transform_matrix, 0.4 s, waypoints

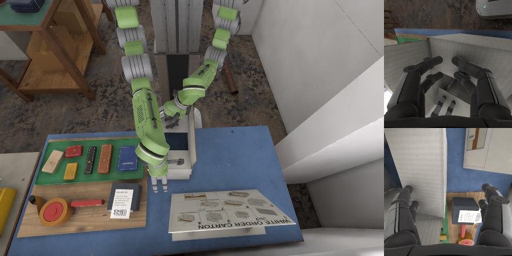R 622 -93 987, -1 0 -100, 100 -1 -1, 126, tips 19 -77 146, 18 74 146, -18 75 146, -18 -74 146. L 401 -82 1006, 3 -50 -86, 1 86 -50, 16, tips 19 14 145, 18 -18 147, -18 -18 146, -18 21 148. Base. Camera 816 -21 1713, -47 8 -88, 8 100 5
right matrix: 0.015 1.000 -0.005 0.622 1.000 -0.015 -0.004 -0.093 -0.004 -0.005 -1.000 0.987; gripper: 0.126; thumb: 0.019 -0.077 0.146; index: 0.018 0.074 0.146; middle: -0.018 0.075 0.146; ring: -0.018 -0.074 0.146
left matrix: -0.999 0.013 0.032 0.401 -0.004 0.863 -0.505 -0.082 -0.034 -0.505 -0.863 1.006; gripper: 0.016; thumb: 0.019 0.014 0.145; index: 0.018 -0.018 0.147; middle: -0.018 -0.018 0.146; ring: -0.018 0.021 0.148
base: 0.000 0.000 0.000

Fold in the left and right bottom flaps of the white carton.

right matrix: 0.016 1.000 0.003 0.623 1.000 -0.016 -0.001 -0.094 -0.001 0.003 -1.000 1.037; thumb: 0.019 -0.074 0.147; middle: -0.018 0.074 0.146; ring: -0.018 -0.073 0.147
left matrix: -0.999 0.013 0.034 0.400 -0.006 0.864 -0.504 -0.063 -0.036 -0.504 -0.863 1.053; gripper: 0.023; thumb: 0.019 0.021 0.147; ring: -0.018 0.023 0.148
